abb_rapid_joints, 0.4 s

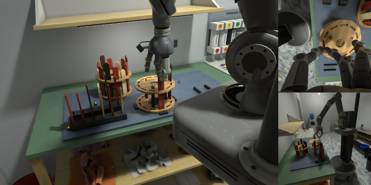R joints -14 15 -24 129 -1 38 -10, 477 -64 191, 8 -3 -100, 96 -28 8, 0, tips 0 -14 175, 30 94 177, 0 9 178, -30 94 176. Torso joints 783. Base. Camera -137 426 521, 76 -46 -46, -55 -84 -6
MoveAbsJ [-13.6,14.8,-23.5,129.0,-0.7,38.4,-10.1], vmax, fine, tool0;
g_MoveTo 0.0;
Set_thumb [0.0,-14.0,175.3];
Set_index [30.3,94.5,176.6];
Set_middle [0.0,9.3,178.0];
Set_ring [-30.3,94.2,176.2];
Set_torso [782.7];
Set_base [0.0,0.0,0.0];

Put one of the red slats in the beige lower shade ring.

MoveAbsJ [-13.6,14.5,-23.6,129.0,-1.0,38.6,-10.0], vmax, fine, tool0;
g_MoveTo 5.7;
Set_thumb [0.0,-17.6,175.6];
Set_index [30.3,94.6,176.5];
Set_middle [0.0,13.0,178.5];
Set_ring [-30.3,94.1,176.3];
